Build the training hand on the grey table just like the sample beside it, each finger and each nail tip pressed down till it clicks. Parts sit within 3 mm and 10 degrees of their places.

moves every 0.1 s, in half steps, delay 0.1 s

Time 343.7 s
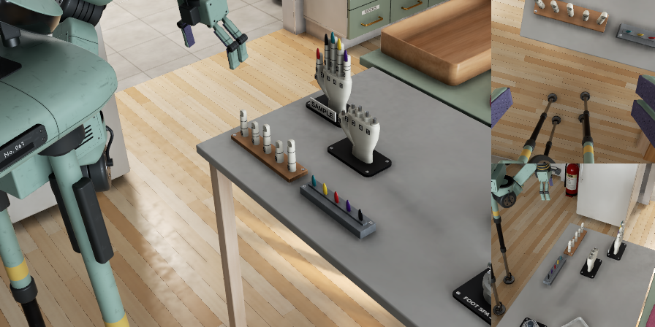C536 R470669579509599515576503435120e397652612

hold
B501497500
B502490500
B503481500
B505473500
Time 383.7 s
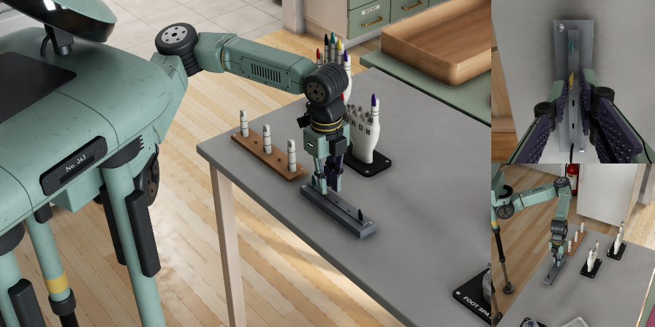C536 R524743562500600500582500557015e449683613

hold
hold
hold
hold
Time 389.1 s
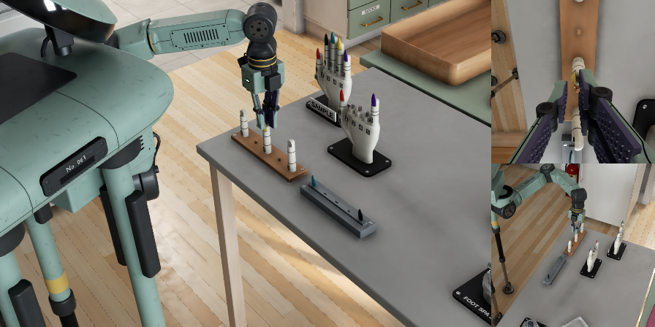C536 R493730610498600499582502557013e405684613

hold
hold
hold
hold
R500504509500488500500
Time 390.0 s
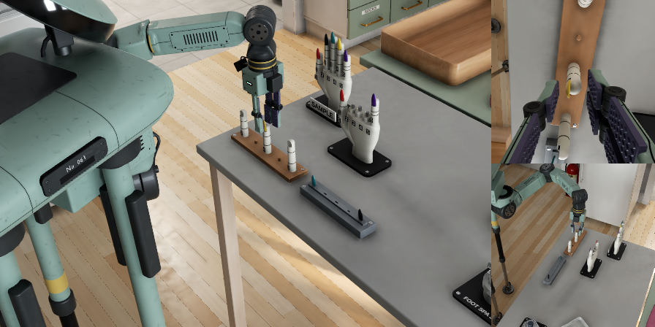C536 R493733612500600500571500571031e404683613

R500526500500494500500
R500514500
R500506500
hold
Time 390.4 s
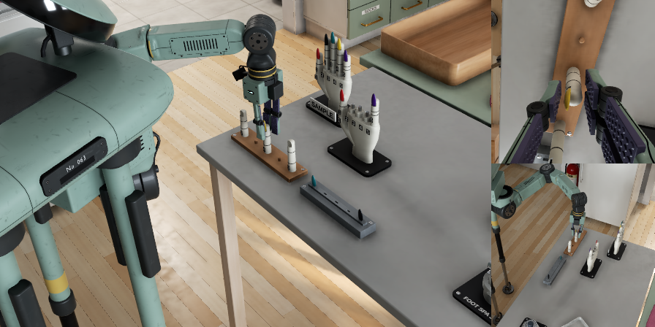C536 R493738612500600500567500574026e403685613

R500502500
R500502500500500500482
hold
hold
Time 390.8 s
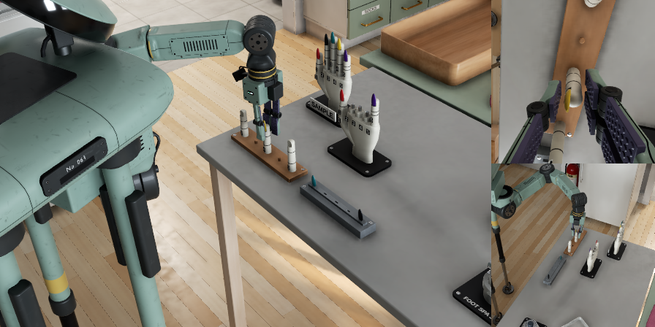C536 R493738612500600500567500574024e403685613

hold
hold
hold
hold
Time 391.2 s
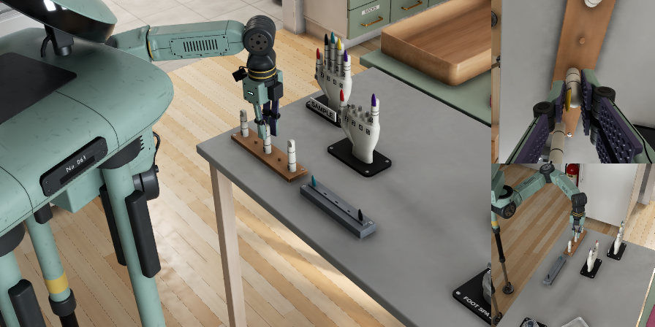C536 R493738612500600500567500574016e403685613

hold
hold
hold
R502476499
R506450499
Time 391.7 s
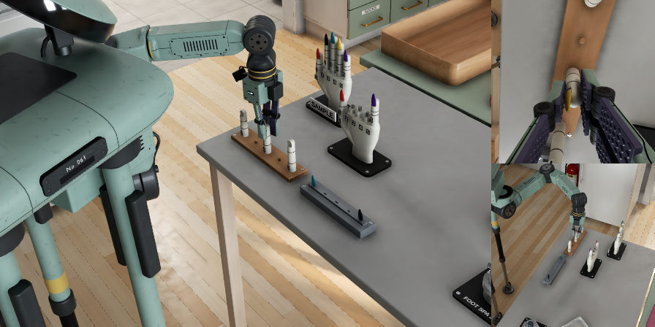C536 R493738612500600500567500574016e403685613

R528430494
R551424488e558464502
R574422485
R585428481
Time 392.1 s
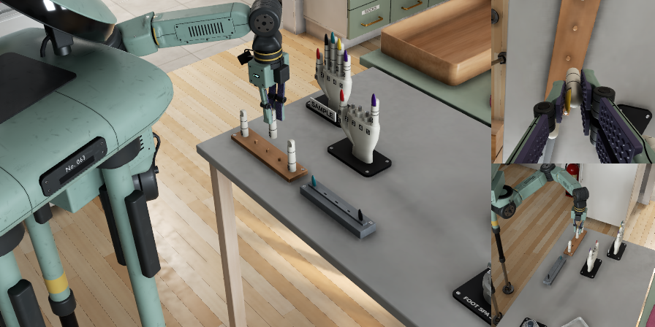C536 R499725611500600500567500574016e409679613

R590434478
R593440479
R598442479
R600446479
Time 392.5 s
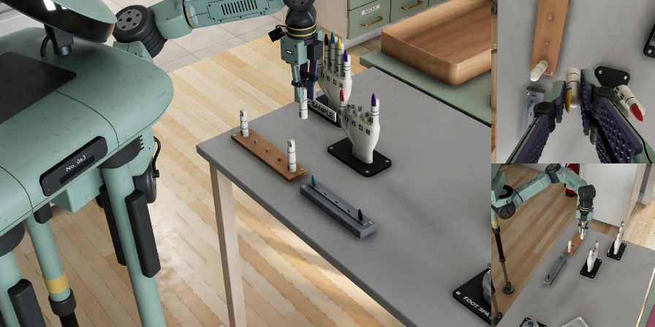C536 R518710607499600500567501574016e430670611

R602452478
R601462477e605490463
R593484479
R580508484
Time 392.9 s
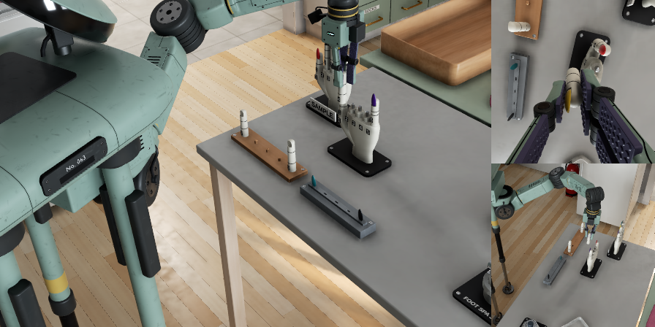C536 R539700602499600499567501574016e453665604

R548526492
R518534499
R499524503
hold
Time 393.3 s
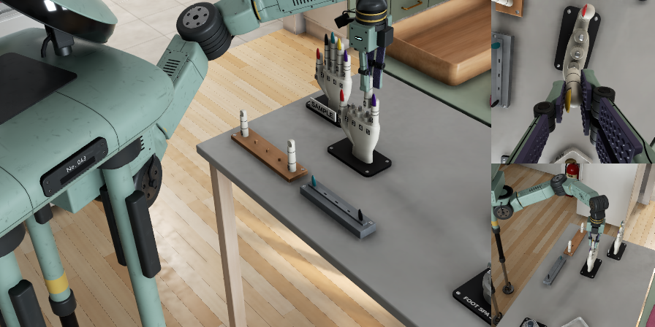C536 R551703599500600500567500574016e464667601

hold
hold
R501502502
R501506502
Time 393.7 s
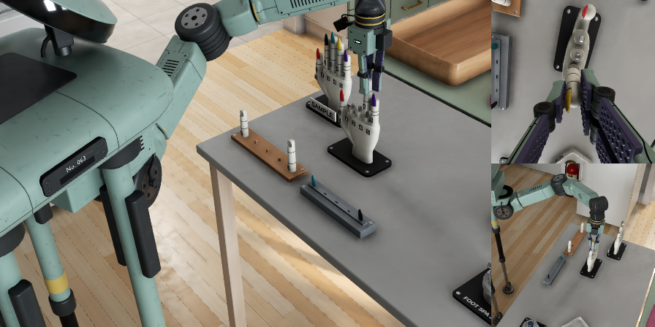C536 R550704599500600500567500574016e463668601

R501510502
R500512500
R500512500
R500512500
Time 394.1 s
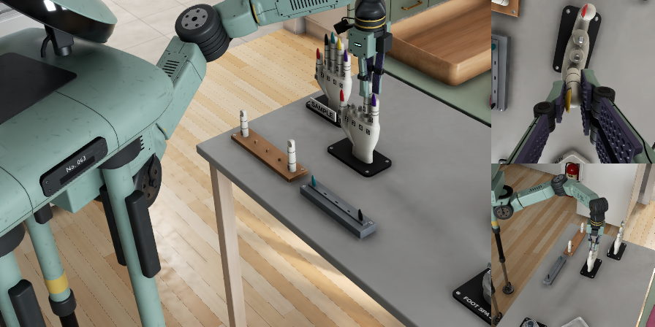C536 R550707600500600500567500574016e463669602

R500512500
R500512500
R500510500
R500510500
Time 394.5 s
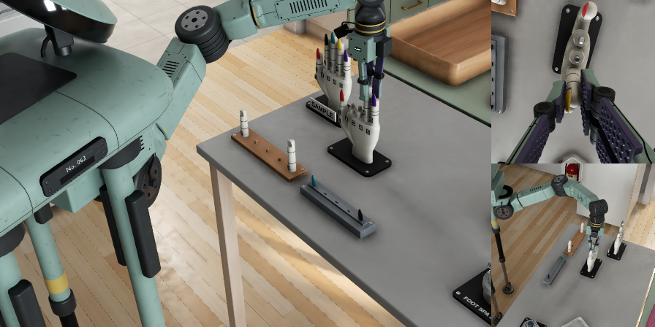C536 R550709600500600500567500574016e463670602

R500516500
R501520502
R501526502
R501528502
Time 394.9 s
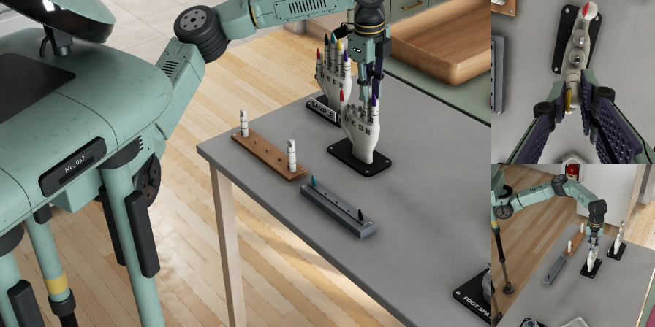C536 R550709599501600501567499574016e462670603

R501534502
R501504502
hold
hold
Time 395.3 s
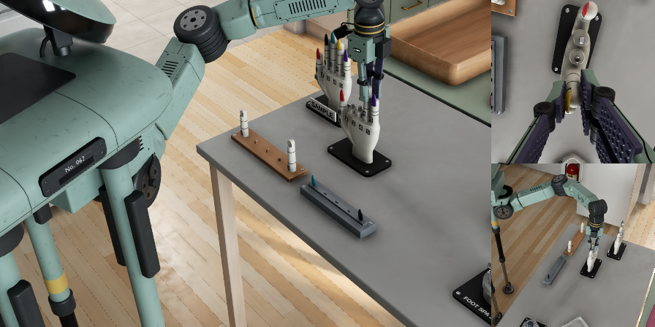C536 R550709599500600500567499574016e462670602

R501504502500500500500
hold
hold
R501500502
R501498502
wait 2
R501500502498500501510
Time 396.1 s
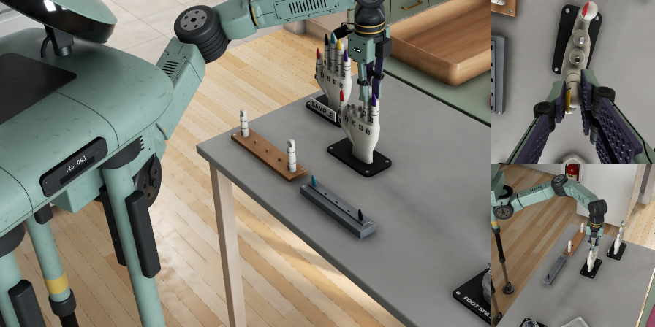C536 R550709599500600500567499574016e462670602

hold
hold
hold
hold
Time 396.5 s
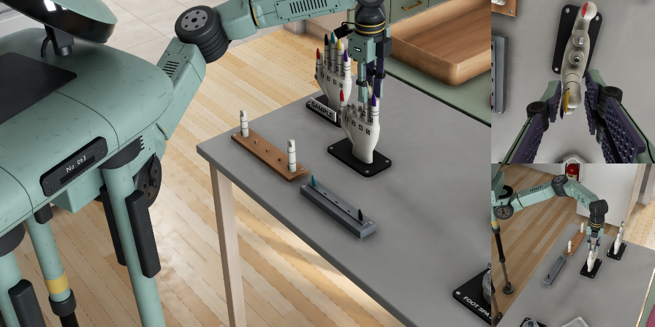C536 R550709600500600500567500574026e463670602

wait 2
R500482500
R500462500
R499446498
R498442496502500499500
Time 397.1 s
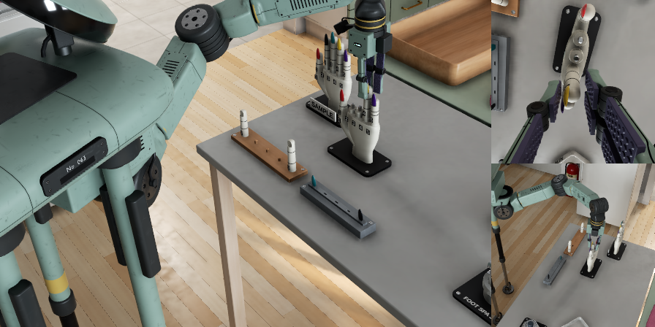C536 R550705600500600500567500574026e463668601

R490438490508500489500
R477446478513502477500
R457478462515504469500e404486532
R443514447517506468489e397524549
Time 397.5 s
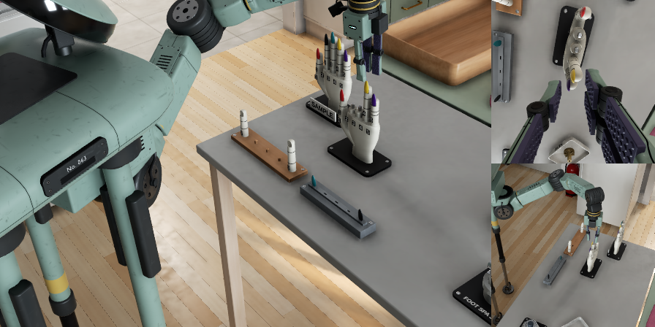C536 R548693597509600505567491573026e457661600

R439540442517510468500e397540549
R440552444516512471500e406536536
R443562445511514483500e427530524
R444568448505514497500e457528517
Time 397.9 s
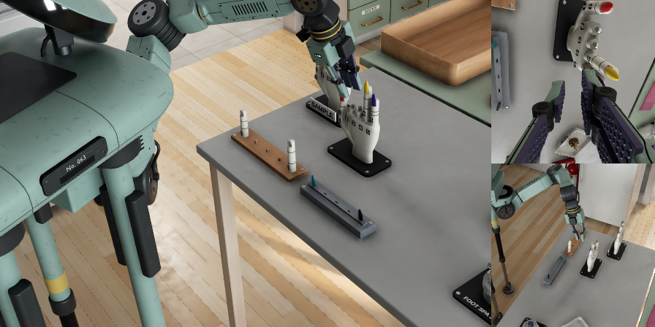C536 R536699586532593516567466566015e436666609

R452572453497512515500
R452582458489512531500
R458586461484512538500
R465588469483510536500
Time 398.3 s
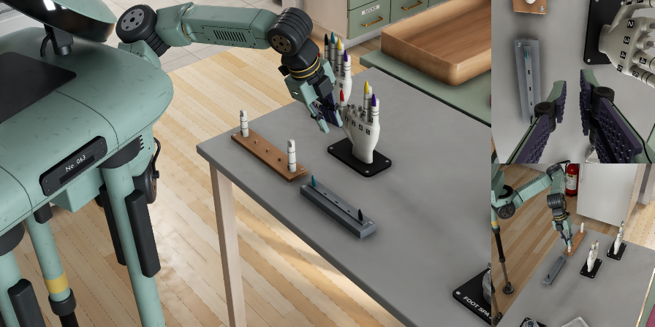C536 R525714576526596513575471559015e431671612

R477582478484506534500
R486570487486504528500e538538507
R494552494492502518500
R496534497497500506500
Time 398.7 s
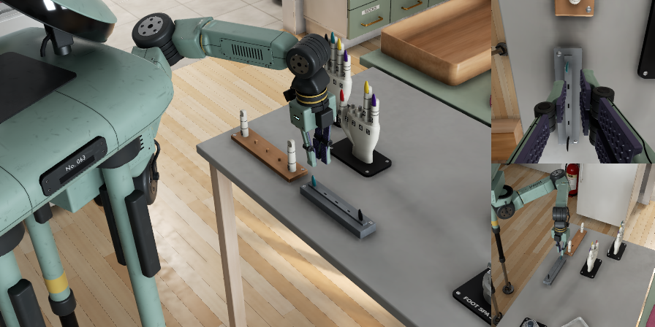C536 R519732571503600501582497557015e439678613

R498516501
hold
hold
R500500500
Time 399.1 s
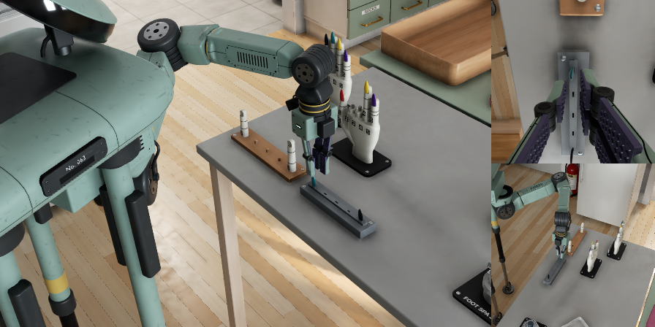C536 R519736570500600500582500557015e440681614

R500502500
R500514500
R499528498
R499530498
R501524497
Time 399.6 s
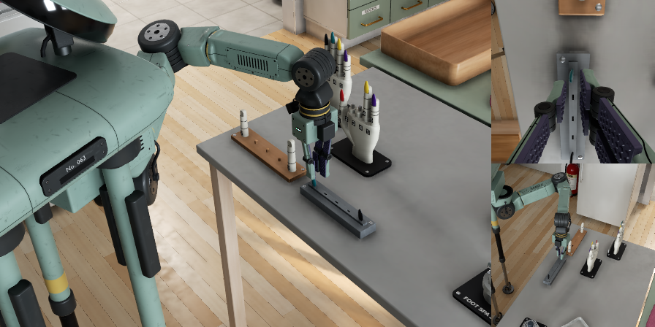C536 R519739570500600500582500557015e440682614

R500514500
hold
hold
R500500500500500500485
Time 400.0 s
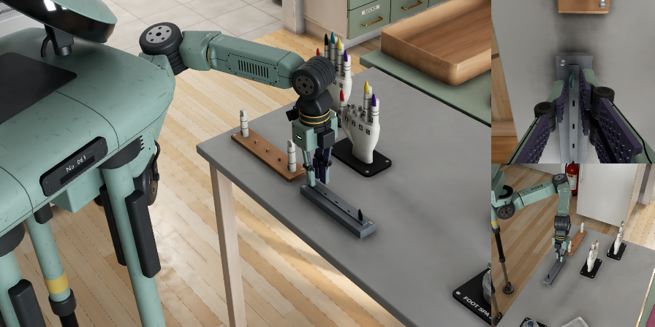C536 R519743570500600500582500557015e440683614

hold
hold
hold
hold
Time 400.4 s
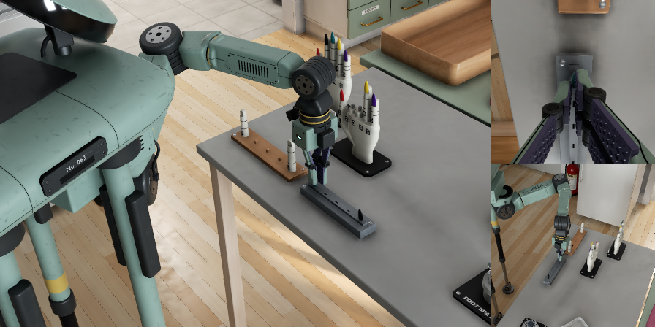C536 R519743570500600500582500557003e440683614

hold
hold
hold
hold
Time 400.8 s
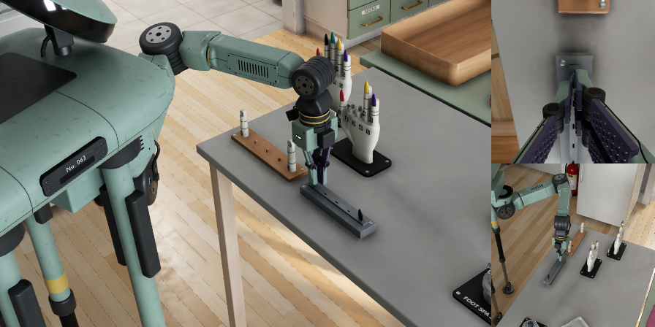C536 R519743570500600500582500557002e440683614

hold
R500478500
R498454505
R488434520
R477424538498500501500e462476498
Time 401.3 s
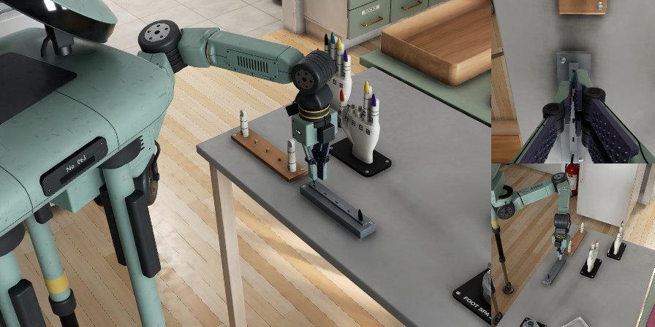C536 R519738571500600500582500557002e439681614

R466422555e452482499
R460428565497500504500e447484499
R458450569e447492499
R461474562e453502501
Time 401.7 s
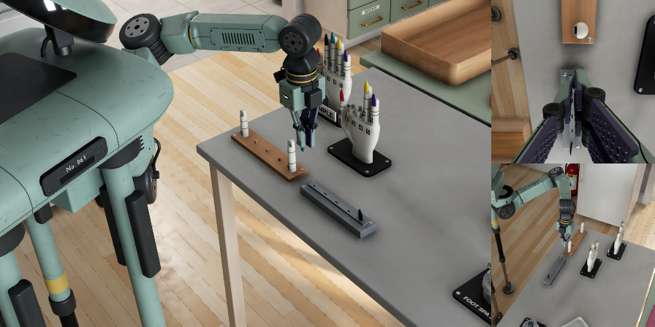C536 R512722581500600499582501557002e429677614

R475504538501500502500
R491522516
R499522503
hold
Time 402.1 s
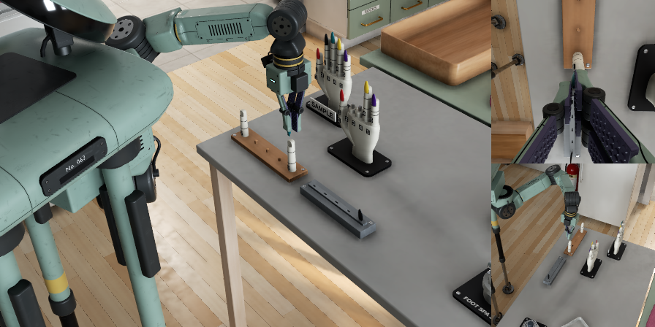C536 R507721590498600499582502557002e422678614

hold
hold
R500502500
R498506501
R498510501
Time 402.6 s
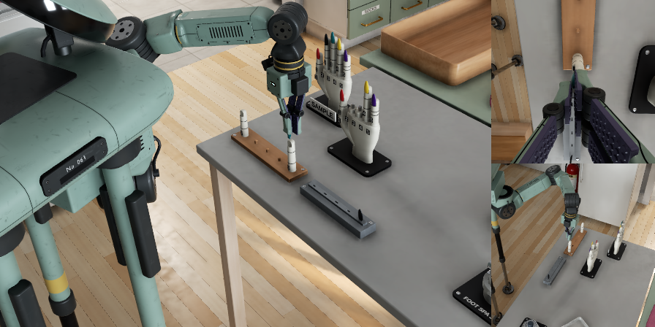C536 R507722590498600499582502557002e422678614

R500510500
R500510500
R500512500
R500512500
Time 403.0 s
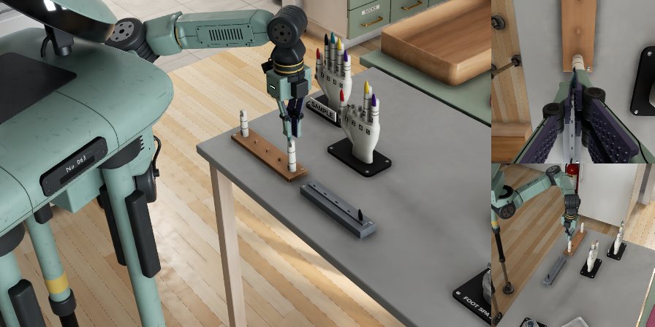C536 R506724590498600499582502557002e422679615

R500512500
R500512500
R500512500
R500512500
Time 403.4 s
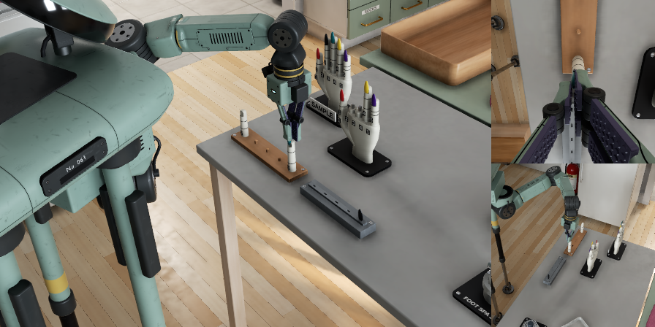C536 R506727590498600499582502557002e422680615

R500512500
R500512500
R500512500
R500514500
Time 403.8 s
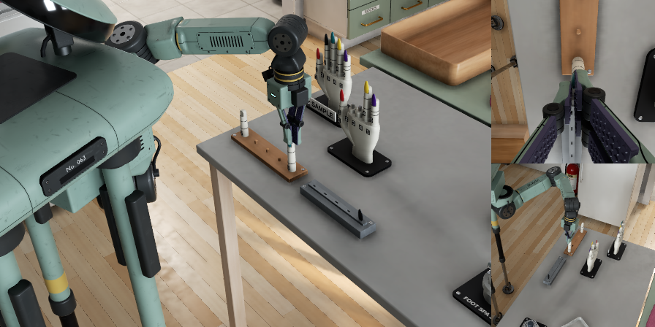C536 R506729590498600499582502557002e422681615

R500518500
R501502502
hold
hold
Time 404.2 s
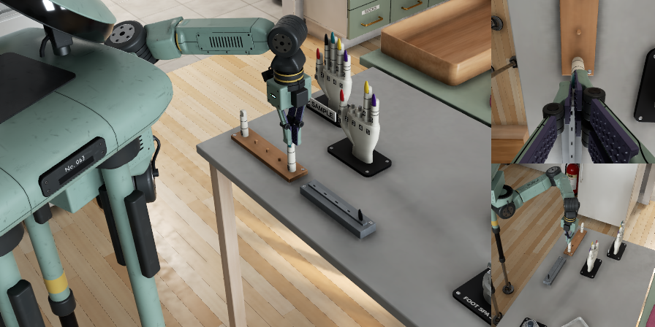C536 R506729590498600499582502557002e422681615

hold
hold
hold
R500498500500500500525
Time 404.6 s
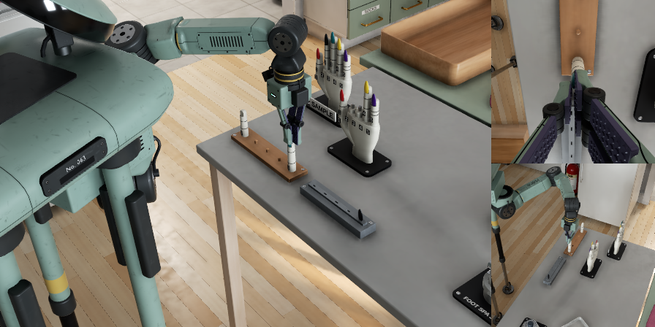C536 R507729590498600499582502557002e422681615

R500496500
R500494500
hold
hold
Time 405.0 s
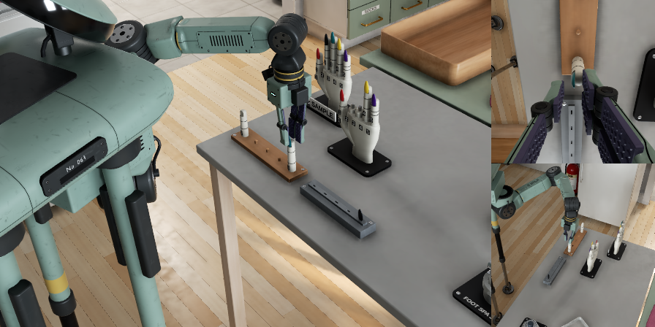C536 R506728590498600499582502557024e422681615

hold
hold
hold
R499506507500488500500
R500514513502474499500
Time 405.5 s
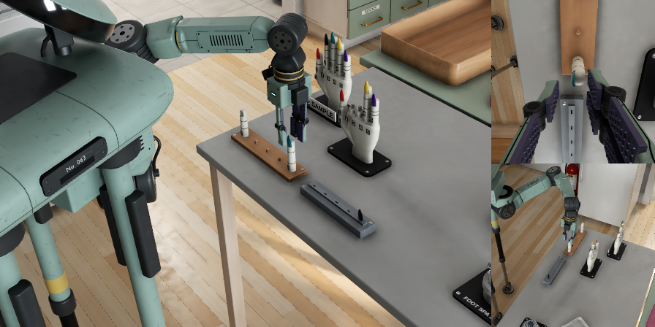C536 R507728590498600499582502558031e421681615

R500524512501468497500
R501532506503472496495
R499532503502482499500
R500526500
